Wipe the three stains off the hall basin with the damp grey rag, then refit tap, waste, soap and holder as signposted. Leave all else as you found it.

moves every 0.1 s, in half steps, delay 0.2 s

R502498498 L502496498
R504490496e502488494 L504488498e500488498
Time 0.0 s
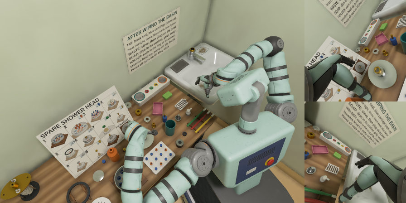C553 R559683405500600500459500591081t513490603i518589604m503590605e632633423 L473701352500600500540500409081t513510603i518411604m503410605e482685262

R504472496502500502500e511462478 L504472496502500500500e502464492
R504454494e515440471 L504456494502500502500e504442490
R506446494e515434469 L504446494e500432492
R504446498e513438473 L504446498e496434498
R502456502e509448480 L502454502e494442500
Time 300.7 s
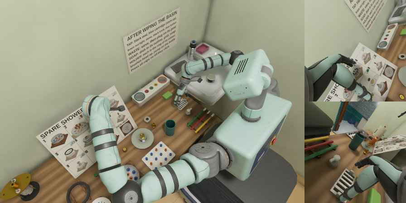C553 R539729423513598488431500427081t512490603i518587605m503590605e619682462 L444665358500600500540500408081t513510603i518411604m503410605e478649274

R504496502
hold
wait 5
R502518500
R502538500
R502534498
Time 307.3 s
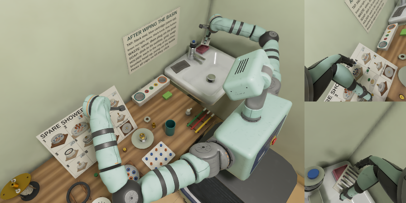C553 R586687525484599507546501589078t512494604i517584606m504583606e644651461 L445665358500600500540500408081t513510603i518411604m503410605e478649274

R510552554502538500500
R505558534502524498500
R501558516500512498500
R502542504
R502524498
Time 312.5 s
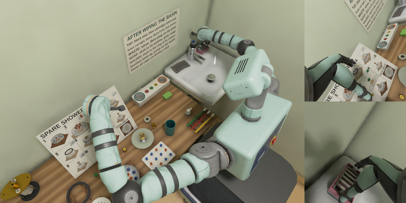C553 R589716540490599512574499567081t513489603i518587605m504588606e627665464 L445665358500600500540500408081t513510603i518411604m503410605e478649273

hold
hold
R502472498t500509501i500496500m500495499
R500442494i500497500e496472498
R495420482500494500500i500499500e508458496
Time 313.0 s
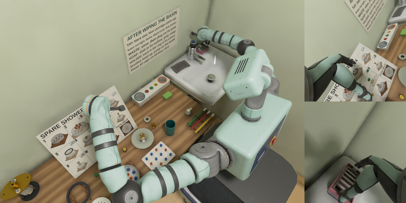C553 R589714540491599512574499567081t513491604i517584606m504589606e628664464 L445665358500600500540500408081t513510603i518411604m503410605e478649274

R490408464500488498500m500495500
R483418441500480498500m500495500
R473436423498472498500i501504498
R466462408498468496500t500505501m500499500
R464480402498466496500t500500501i500506498
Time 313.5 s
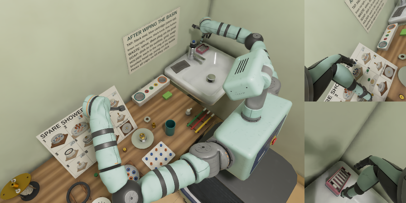C553 R584694528490599511563497577070t513498604i517579607m504581605e636653462 L445665358500600500540500408081t513510603i518411604m503410605e478649273

R464496400496464496500i500503498
R462506398496464496500i500503498
R458512400498464496500
R456514402498464496500i500503498
R452514404496462496500
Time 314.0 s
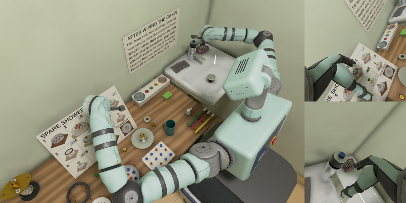C553 R574693501491599508535495594070t513498605i517580607m504581605e643650460 L445665358500600500540500408081t513510603i518411604m503410605e478649274

R448514408496462496500i500506498m500499500
R444514411498462496500t500506500i500503499m500497500
R440514415498462496500t500512501i500498500m500495500
R435514419498462496500t500514501i500496501m500495500
R433514421498462496500t500512500i500496500
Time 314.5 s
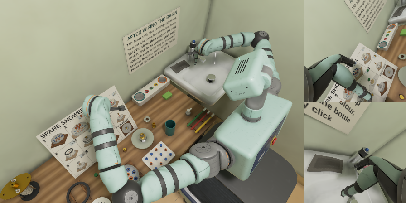C553 R559698477494600505499495600063t513503605i517579607m504578605e636651462 L445665358500600500540500408081t513510603i518411604m503410605e478649274

R429514427496462498500t500491499i501504498m500504501
R425514431498462498500i501504498
R425518435498462496500i500505498m500504500
R425522437498462496500
R425532439498462498500
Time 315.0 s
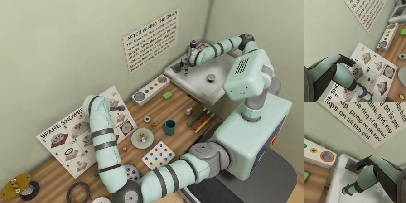C553 R538703457497600502464497593066t513501605i518579606m504580606e618656462 L444665358500600500540500408081t513510603i518411604m503410605e478649274

R426542443498464498500
R436560449498470498500
R450576458500476500500
R469576475500484502500
R488566489500492502500
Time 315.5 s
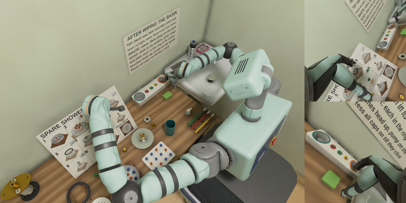C553 R519718442501600500437500578069t513499605i517580605m504580605e601669459 L444665358500600500540500408081t513510603i518411604m503410605e478649274

R500546496
R502526498
R502510500
hold
R504498500
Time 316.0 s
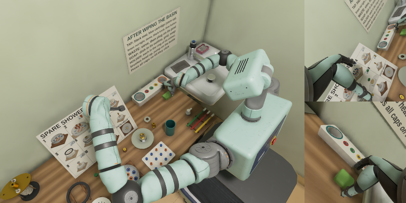C553 R517729440500600500434500575069t513499605i517580605m504580605e599677457 L444665358500600500540500408081t513510603i518411604m503410605e478649273

hold
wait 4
R502496502
hold
hold
R504498500
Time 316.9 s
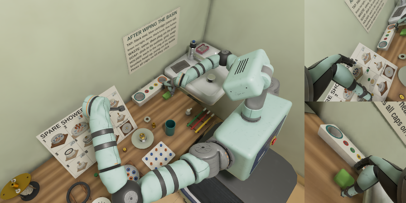C553 R517729441500600500434500575069t513499605i517580605m504580605e599677457 L444665358500600500540500408081t513510603i518411604m503410605e478649273

hold
R502500500t500501500i500497500m500497500
R504518502t500503500i500495500m500495500
R504534502
R504534500t500503500i500495500m500495500
R504524500t500503500i500495500m500495500
R502510500i500495500m500495500e496502498
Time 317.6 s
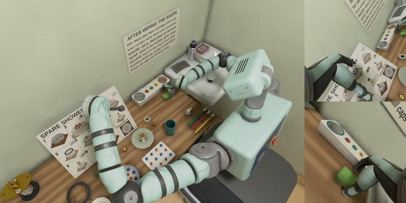C553 R517736441500600500434500575061t513502605i517575605m504575605e600681457 L444665358500600500540500408081t513510603i518411604m503410605e478649274

Rt500503500i500495500m500495500
Ri500495500m500495500
Rt500503500i500495500m500495500
Ri501495500m500495500
Rt500503500i501495500m500495500
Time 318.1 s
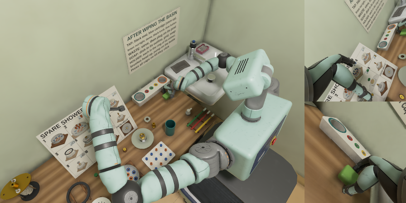C553 R517737441500600500434500575049t513505605i517567605m504567605e599681457 L444665358500600500540500408081t513510603i518411604m503410605e478649273

Rt500503500i500495500m500495500
Ri500495500m500495500
Rt500503500i500495500m500495500
Rt500499500i500497500m499495500
Rt500502499m500499499
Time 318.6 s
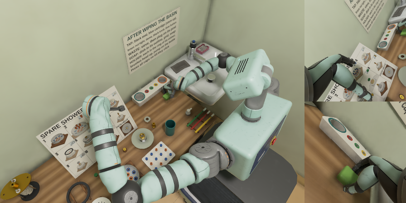C553 R517737441500600500434500575040t513508605i518560605m504560606e599681457 L444665358500600500540500408081t513510603i518411604m503410605e478649273

Rt500508499i500497499m500499499
Rt500513499i500495499m500499499
Rm500498499
Rt500513499i499491498m500494499
hold
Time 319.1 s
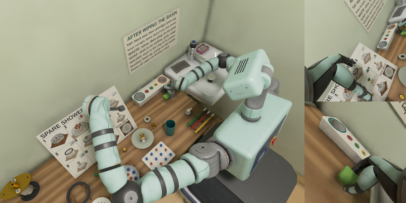C553 R517737441500600500434500575038t513509604i518560605m504560605e599681457 L444665358500600500540500408081t513510603i518411604m503410605e478649273

Rt501512499
R504492500
R504474500
R502448500
R504420500
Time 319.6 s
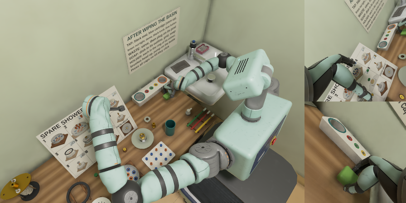C553 R517735441500600500434500575038t513509605i517559605m503559606e600679457 L444665358500600500540500408081t513510603i518411604m503410605e478649273

R506396504
R510384510
R513380517
R521382525
R528386535
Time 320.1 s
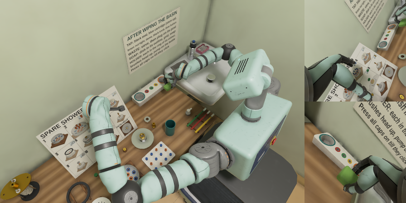C553 R519708444500600500434499575038t513509605i517559605m503559606e602663459 L444665358500600500540500408081t513510603i518411604m503410605e478649273

R536394548
R545404560
R555418572
R561432581500498500500
R564448587
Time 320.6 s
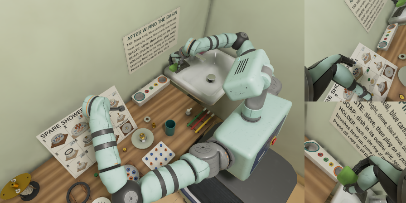C553 R529681458500600500434500575038t513509605i517559605m503559606e617650461 L444665358500600500540500408081t513510603i518411604m503410605e478649273

R568464593
R572478595
R572488595t499512499
R572494597
R572496597502498498500
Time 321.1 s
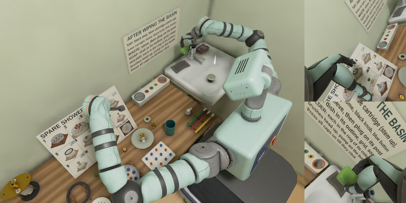C553 R548673484500600500433500575038t513509605i517559605m503559606e636650462 L444665358500600500540500408081t513510603i518411604m503410605e478649273

R572496595
R572498595
R570504595
R570510595
R568522593500498500500
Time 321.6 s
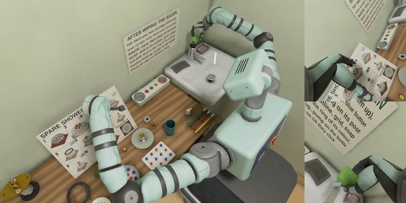C553 R567673511500600500433500574038t512509605i517559605m503559606e645653461 L445665358500600500540500408081t513510603i518411604m503410605e478649273

R566534589
R562552583
R555570572
R540586554
R526592535
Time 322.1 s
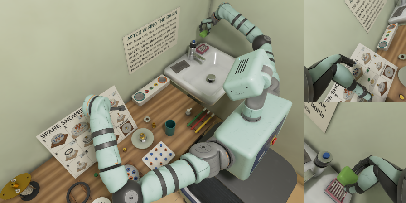C553 R584683533500600499432500573038t512509605i517559605m503559606e645658461 L445665358500600500540500408081t513510603i518411604m503410605e478649273

R513582517502500500500
R506564504
R502540498t501513499
R500522496
hold
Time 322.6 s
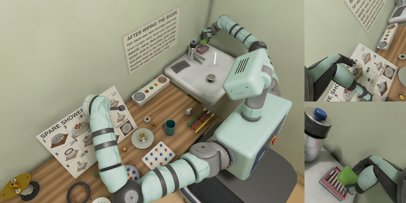C553 R589706541500600500432500573038t512509605i517559605m503559606e644669462 L445664358500600500540500408081t513510603i518411604m503410605e478649273

hold
R500496496
hold
hold
hold
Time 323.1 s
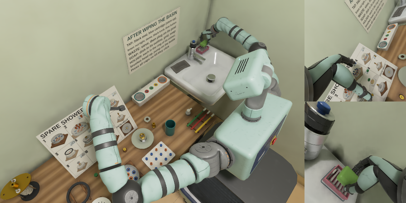C553 R589707540500600500432500573038t512509605i517559605m503559606e644669462 L445665358500600500540500408081t513510603i518411604m503410605e478649273

hold
hold
R500496496
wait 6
Rt502513499m500495498
hold
hold
R498510498
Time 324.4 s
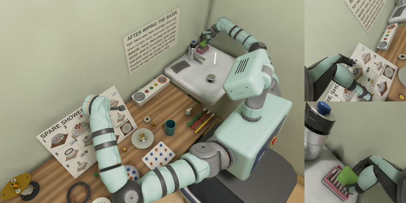C553 R589707540500600500432500573038t513509605i517559605m503559605e645669462 L445665358500600500540500408081t513510603i518411604m503410605e478649273

R496524500500498500500
R496530500
R496530500
R498522500502500502500
R500514498e496504502
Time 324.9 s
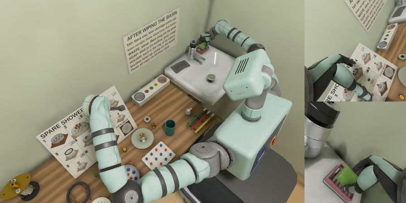C553 R588713541500600500431500573038t513509605i517559605m503559605e643672462 L445665358500600500540500408081t513510603i518411604m503410605e478649274

hold
R500498496
Rt499513499
hold
Rt499510499i500494499m500497499
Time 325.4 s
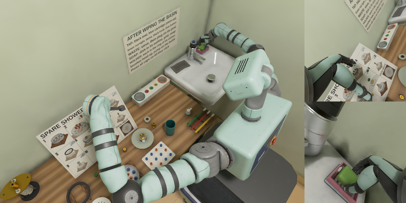C553 R587716541499600501431499573038t513509605i517559605m503559605e643673462 L445664358500600500540500408081t513510603i518411604m503410605e478649274

R502494498t500503500i500498500m500499500
Rt501500500i500501500m500501500
Rt501499500i500501500m500501500
R502494496t501498500i500502500m500502500
R502492496t500498500i500502500m500502500
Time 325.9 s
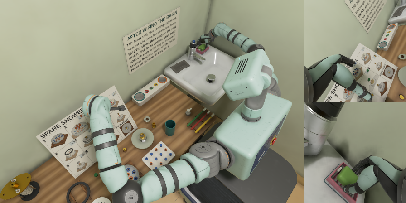C553 R587716541499600501431499573041t513507605i517560606m503560605e643673462 L445665358500600500540500408081t513510603i518411604m503410605e478649274

R502490498t500495500i500507500m500507500
R500488498t500496500i500510500m500510500
R500488498t500499500
R502486498t500503500
R502486498
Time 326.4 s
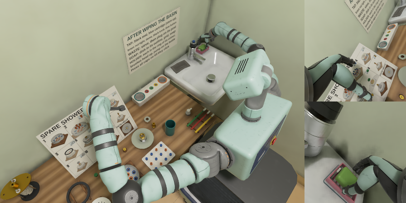C553 R587715541499600501431499573053t513503605i517568606m503568605e644672462 L445665358500600500540500408081t513510603i518411604m503410605e478649274

hold
hold
R500496496
Rt499501500
hold
hold
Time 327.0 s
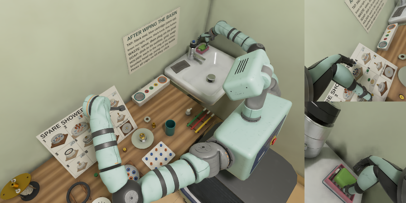C553 R587713541499600501431499573053t513506605i517571606m503571605e644671462 L445665358500600500540500408081t513510603i518411604m503410605e478649274

hold
Li501500500m501500500
Li502500500
Lm502500500
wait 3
R502496498
R502492498 L502494498t500498501i500505501m500503500
R500476492500498500500 L502472498t500496501m500505500
R499458484 L502444498t500497501i500503501m500501500
R498440464500494500500 L504414502500504500500t500486503i500508502m500507501
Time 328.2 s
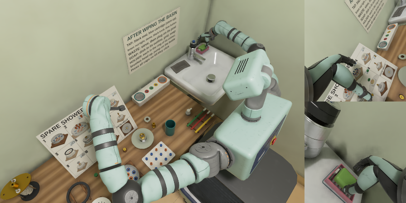C553 R587712541499600501431499572052t512507605i517571606m503571605e644670462 L445664358500600500540500408081t513510604i520414605m505412605e478649275

R498428444500490500500 L510396510500508500500t500499500i500501500m500502500
R497424428500486500500 L517398523500514500500t500491502i500505501m500506500
R494424420498484500500 L522412535500522502500t500504499i500496499m500499500
R494424416498482500500 L530442551500532502500m500498500
R494426414498482500500 L537476566500538500500
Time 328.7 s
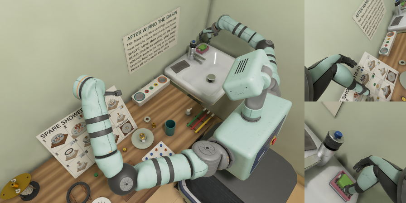C553 R586695527499600501425499566052t512507605i517571606m503571605e655661459 L447640362501600500532500405069t513501606i520419606m505418605e473643292

R494428412498482500500 L539510568500542500500t500503499
R494428410498482500500 L537534564502544500500
R494430414498484500500 L528554541502542500500
R494434418498484500500 L515570515502538500500
R495446432498486500500 L501584480500530500500
